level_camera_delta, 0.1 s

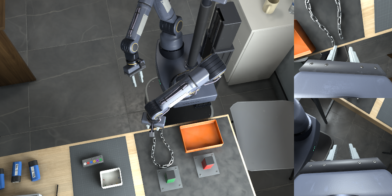R -49 1423 780, 17 89 -43, -74 -17 -65, 38. L 31 1444 531, 0 100 0, -98 0 21, 38. Camera 2319, 0 90 43, 100 0 0

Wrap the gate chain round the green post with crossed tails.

R522509487495517493500 L501516492500481500500
